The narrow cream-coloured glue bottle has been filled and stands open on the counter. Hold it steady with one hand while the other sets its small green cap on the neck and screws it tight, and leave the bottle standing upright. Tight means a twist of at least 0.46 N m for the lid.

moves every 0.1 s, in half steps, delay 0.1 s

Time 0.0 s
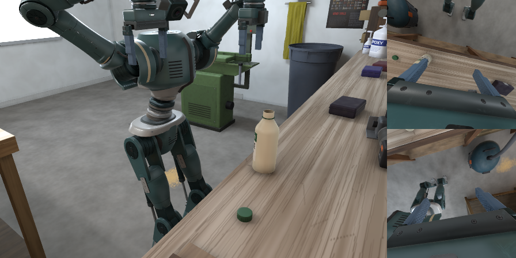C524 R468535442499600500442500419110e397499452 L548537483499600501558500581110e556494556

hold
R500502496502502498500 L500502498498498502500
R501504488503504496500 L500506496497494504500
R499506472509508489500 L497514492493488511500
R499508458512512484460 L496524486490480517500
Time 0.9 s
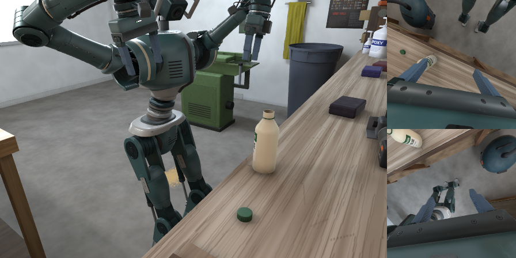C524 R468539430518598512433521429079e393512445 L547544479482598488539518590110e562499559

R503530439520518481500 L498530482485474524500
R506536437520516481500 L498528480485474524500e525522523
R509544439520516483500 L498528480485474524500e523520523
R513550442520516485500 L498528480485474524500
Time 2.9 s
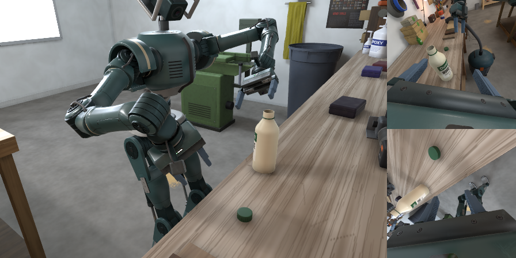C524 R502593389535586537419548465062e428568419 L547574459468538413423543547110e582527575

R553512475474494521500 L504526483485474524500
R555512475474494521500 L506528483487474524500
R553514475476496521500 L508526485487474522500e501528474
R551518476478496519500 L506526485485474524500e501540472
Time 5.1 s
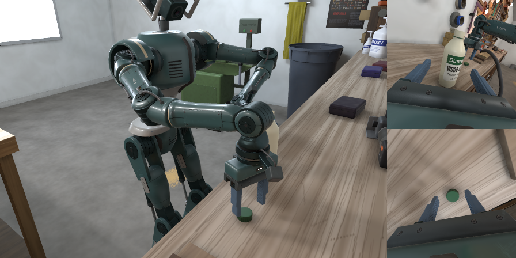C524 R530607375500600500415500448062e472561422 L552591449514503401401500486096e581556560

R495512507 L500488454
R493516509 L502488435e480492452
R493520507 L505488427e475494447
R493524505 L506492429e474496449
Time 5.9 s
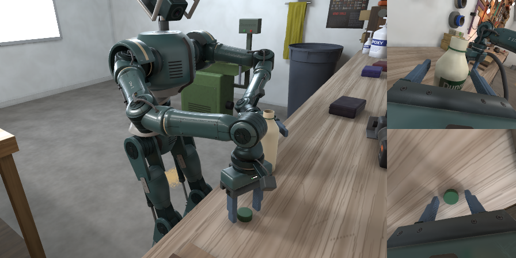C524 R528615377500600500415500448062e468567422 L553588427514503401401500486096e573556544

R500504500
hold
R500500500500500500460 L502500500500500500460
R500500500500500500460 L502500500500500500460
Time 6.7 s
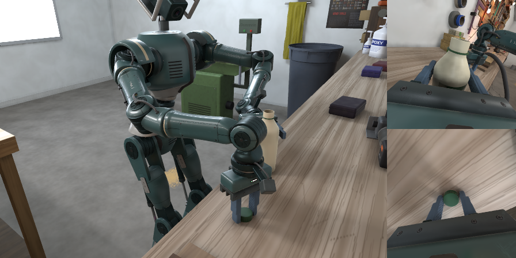C524 R528616377500600500415500448035e468567422 L554588425514503401401500486068e572557543

L500500500500500500490
L500500500500500500490
L500500500500500500490
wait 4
R500490500
R500478500
R505458507500496500500
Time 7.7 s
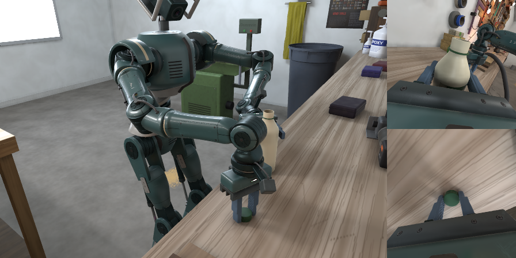C524 R528615377500600500415500448034e467567422 L554588425514503401401500486065e572557543

R508442517500492500500
R514430531500488500500
R519426544500484500500
R527424555500478500500
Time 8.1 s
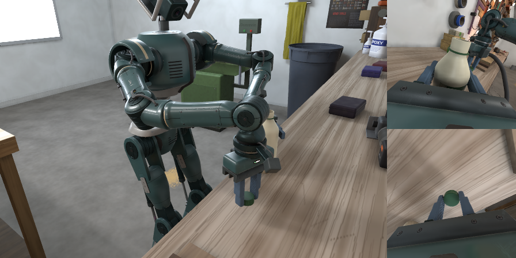C524 R530604381500600500417500444034e467563421 L554588425514503401401500486065e572557543

R530424563500474500500e507456495
R530424567502474500500e507442495
R528424565502476500500e506434497
R530424567502474500500e512432503 Le500502500
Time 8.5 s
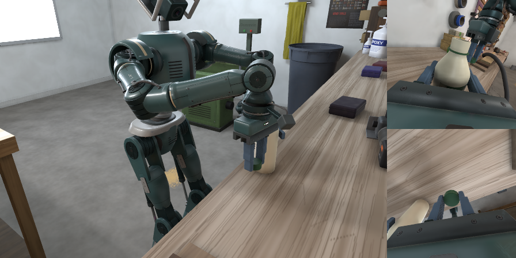C524 R535588393500600499428500430034e468555420 L554588425514503401401500486065e572557543

R530426567500474500500e519432508
R530430567500474500500e518432512
R530438569500474500500e524434517
R533450575502474500500e529450521
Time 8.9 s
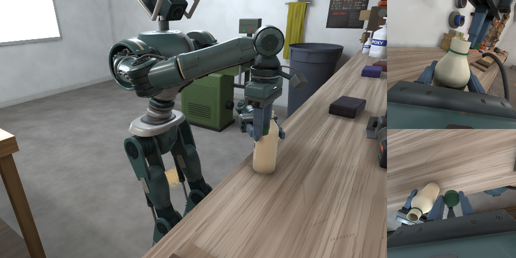C524 R542573407500600499443500418034e471540421 L554588425514502401401500486065e572557543

R534464579502474500500e531466520
R533480575500476500500e524474519
R530492565500478500500
R522504550500484500500
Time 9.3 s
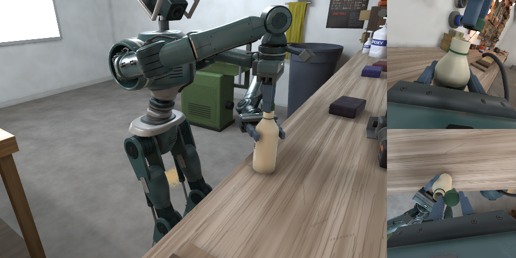C524 R549564423500600500459500409034e477531426 L554588424514503401401500486065e572557543

R516506534502490500500
R508510517502494500500
R503510508
R500510502
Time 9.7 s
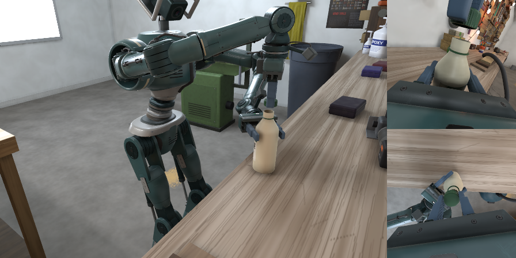C524 R553565431500600500467500406034e481531428 L554588425514503401401500486065e572557543

hold
hold
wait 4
R498502498
R498504496
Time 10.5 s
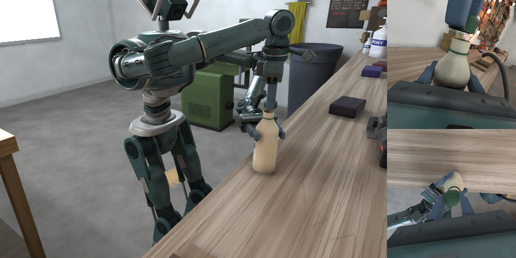C524 R553567431500600500468500405034e481532428 L554588424514503401401500486065e572557543

R496506497
R495508495
R495508495
R498510496
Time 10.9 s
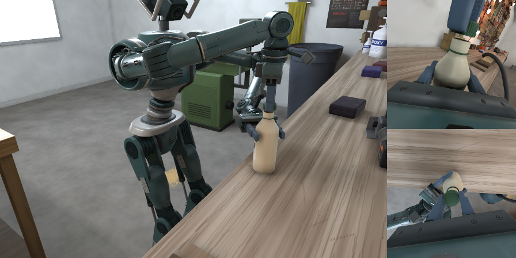C524 R552568430500600500468500405034e480533427 L554588425514503401401500486065e572557543

R500510500
R500510500
R500506500
hold
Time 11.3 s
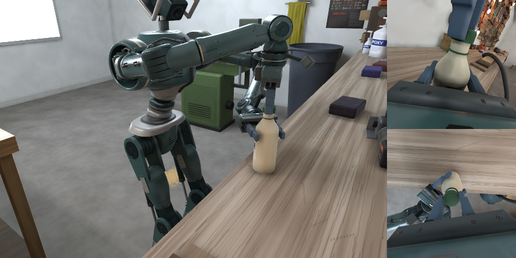C524 R552570430500600500468500405034e479534426 L554588425514503401401500486065e572557543

hold
R500504500
R500508500
R500510500
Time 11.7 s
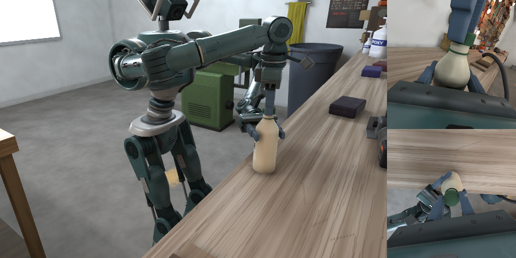C524 R552571430500600501468500405034e479534426 L554588425514503401401500486065e572557543

R500508500500502500500
R500506500498516500500
R500504500500534500500
R500504500500564500500
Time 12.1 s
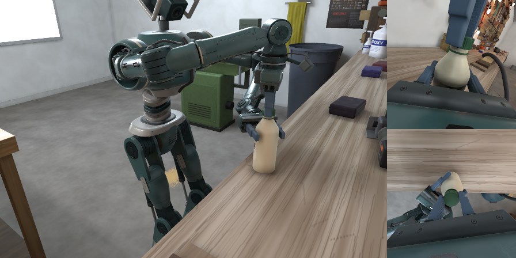C524 R552572430500600500460500408034e479535426 L554588425513502401401500487065e572557543

R500504498502588502500
R500504500502600502500
R500506500502602502500
R500506500502602502500
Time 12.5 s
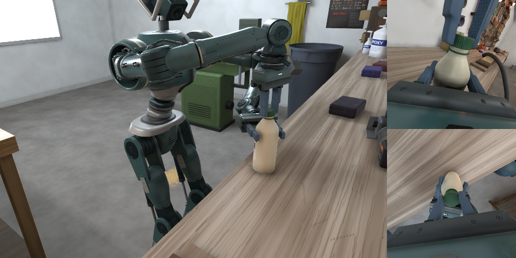C524 R552572430500600500414500449034e479534426 L554588425514503401401500486065e572557543

R500506500502604502500
R500506500504606502500e498492500
R500506502504604502500
R500506502504604502500
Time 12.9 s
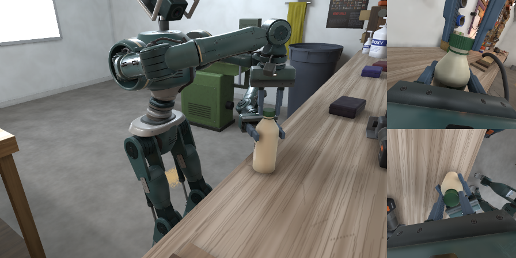C524 R551572430500600499402500521035e478533426 L554588424514503401401500486065e572557543

R500506502504604502500
R500506502504604502500
R500506502504604502500
R500506502504604502500
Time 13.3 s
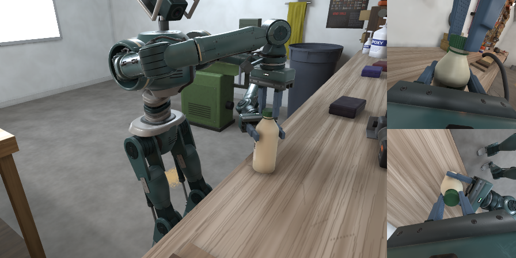C524 R551572430500600499443501582034e478532426 L554588424513503401401500486065e572557543

R502506502504602502500
R502506502506602501500
R502506502506604499500
R502506502504604500500
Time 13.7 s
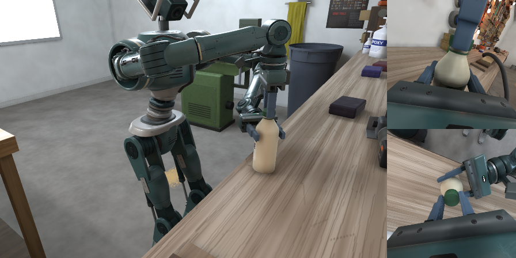C524 R551572430499600498514502599034e478532426 L554588424513503401401500487065e572557543

R502506502506604499500e498490500
R502506502506604499500
R502506502506604499500
R504506502504604498500
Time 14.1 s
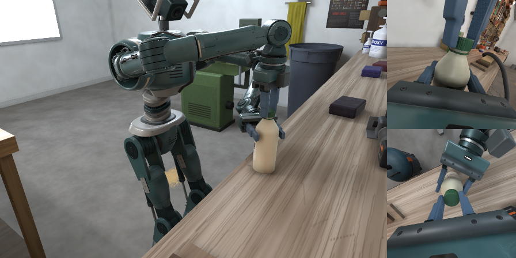C524 R551572430499600499577502563034e478529427 L554588424513503401401500487065e572557543

R504506502504602498500
R504506502504592498500
R504506502504578498500
R504506500504570498500
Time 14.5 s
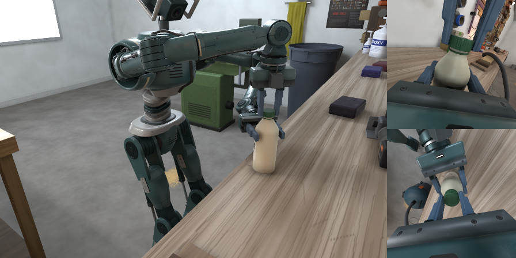C524 R551572430498600499600502500034e478528427 L554588424513503401401500487065e572557543

R504506500502564498500
R502504500502556498500
R502504500500552498500
R502504498500544498500 L500502500502494500500
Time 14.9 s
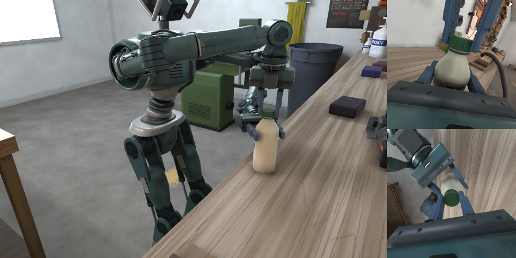C524 R551573430499600500592501462035e478528427 L554588425511502401401500489065e573558543

R502504498500534498500
R500504496500522500500
hold
hold
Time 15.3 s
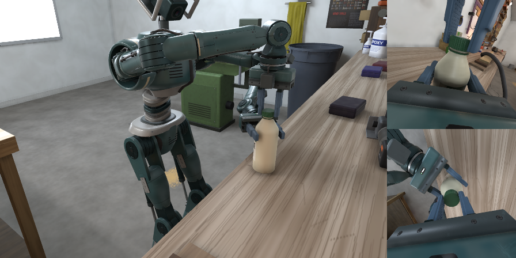C524 R551573430500600500585500447034e477528427 L553588425511502401401500489065e573557543

R502504498500506500528 L502502500502494500533
R502504498500504500500
R500504500500502500500
R500498500500500500500 L498502502
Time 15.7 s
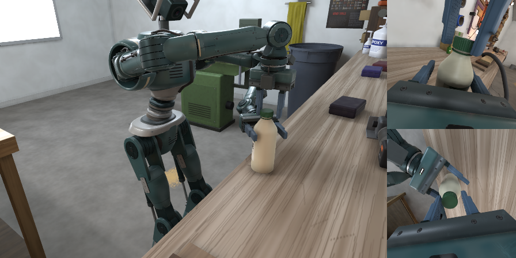C524 R552573430500600500584500446050e478528427 L554588424513503401401500487082e573557543

R500488500 L497500508500498500500
R500476502 L500498516e507488509
R497462504 L498498532
R491450505 L494496551
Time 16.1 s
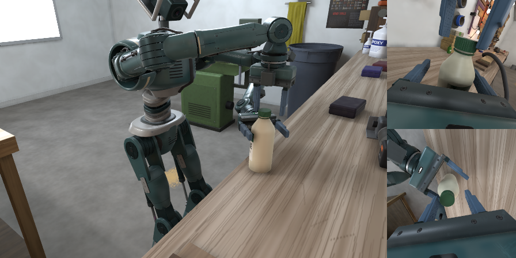C524 R551570430500600500584500446062e478527427 L553588427514503401401500486098e573556544

R479446511 L492494567
R464448518 L489494576e529484553
R451452526 L491494572
R447460529 L491494559
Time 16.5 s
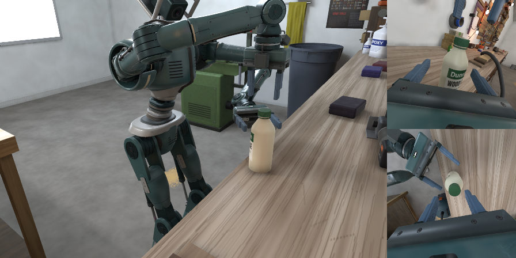C524 R546559433500600500584500446062e475522427 L551587442514503401401500486098e578554552

R457472525 L495498541
R470482518 L497500523
R485490510 L499500508
R494496503
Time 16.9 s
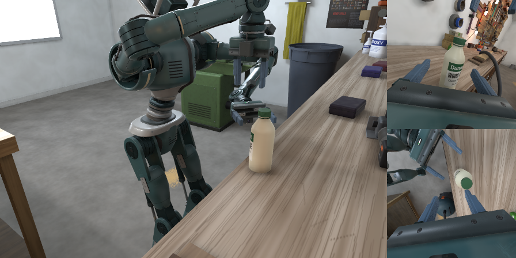C524 R538553438500600500584500446062e467519425 L550586449514503401401500486098e581553559

L500500500
hold
hold
hold
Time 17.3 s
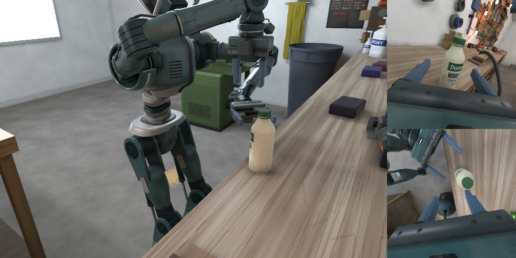C524 R537553438500600500584500446062e467519425 L550586449514503401401500486098e581553560

hold
hold
hold
hold
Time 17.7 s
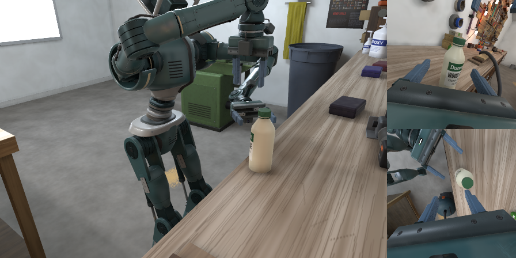C524 R537553438500600500584500446062e467519425 L550586449514503401401500486098e581553560

done
